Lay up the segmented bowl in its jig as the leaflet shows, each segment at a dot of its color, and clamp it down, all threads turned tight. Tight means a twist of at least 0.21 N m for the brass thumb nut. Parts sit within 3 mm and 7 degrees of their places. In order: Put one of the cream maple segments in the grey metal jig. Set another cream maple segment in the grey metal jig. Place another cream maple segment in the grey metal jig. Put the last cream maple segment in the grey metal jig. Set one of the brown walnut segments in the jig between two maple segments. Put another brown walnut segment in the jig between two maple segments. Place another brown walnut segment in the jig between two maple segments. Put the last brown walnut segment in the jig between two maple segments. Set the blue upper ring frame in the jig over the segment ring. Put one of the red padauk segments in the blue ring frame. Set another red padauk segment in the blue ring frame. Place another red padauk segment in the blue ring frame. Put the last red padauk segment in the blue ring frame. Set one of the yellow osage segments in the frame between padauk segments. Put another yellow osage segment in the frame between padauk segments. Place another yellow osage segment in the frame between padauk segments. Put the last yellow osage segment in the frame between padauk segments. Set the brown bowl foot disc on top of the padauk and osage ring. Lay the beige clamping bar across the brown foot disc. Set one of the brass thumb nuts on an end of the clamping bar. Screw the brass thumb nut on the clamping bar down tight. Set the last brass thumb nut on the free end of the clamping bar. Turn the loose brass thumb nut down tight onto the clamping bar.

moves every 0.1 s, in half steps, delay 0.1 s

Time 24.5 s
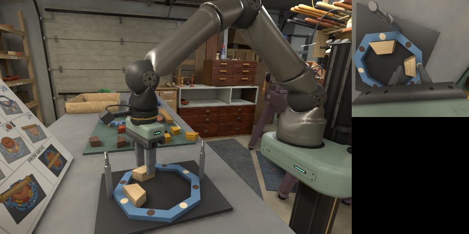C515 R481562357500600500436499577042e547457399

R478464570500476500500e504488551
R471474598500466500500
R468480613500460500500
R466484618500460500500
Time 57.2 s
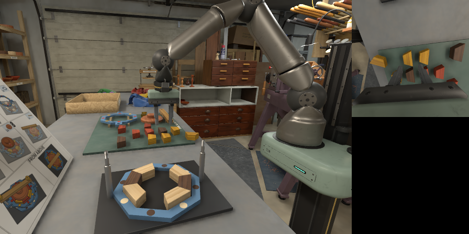C515 R489552424500600503403501477042e565445435

R493520563496494500500e495518545
R494516534498496501500
R497508512
hold
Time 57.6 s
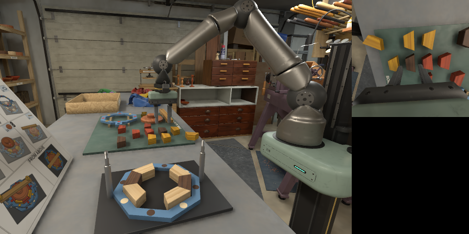C515 R487555436500600500404500472042e564449444

hold
R500500500
R500506500
R500516500
R499528503
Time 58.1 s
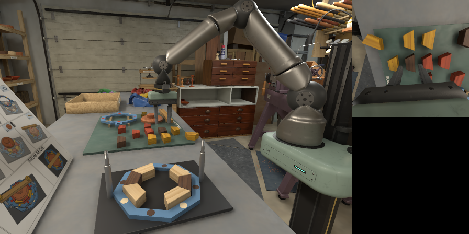C515 R487556436500600500404500472042e564449445

R499534503
R500532500
R500524500
R501516502
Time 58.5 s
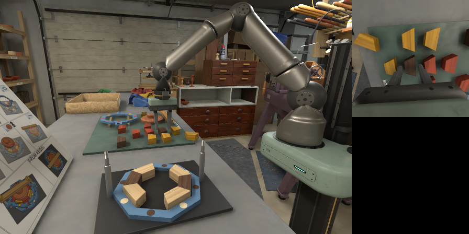C515 R487562436500600500404500472042e561452446

R500510500
hold
hold
R501500502500500500476
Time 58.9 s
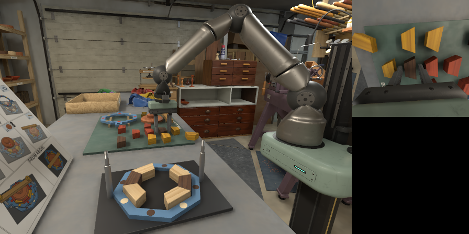C515 R487565436500600500404500472042e560453446

hold
R500500500
hold
hold
hold
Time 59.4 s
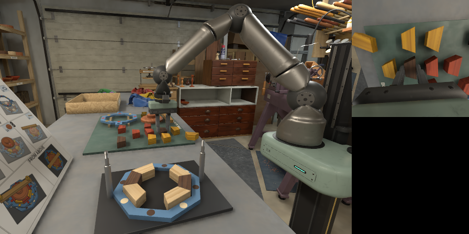C515 R487565436500600500404500472029e560453446

R500482500
R500460496500506500500
R501440479500524500500
R502430457500546500500
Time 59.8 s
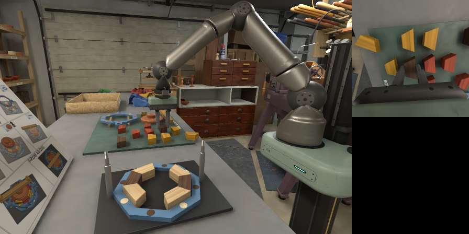C515 R487559435500600500403500476029e562451445

R505440427500568500500
R508460401500584500500
R508480383500592500500
R508492377499592498500
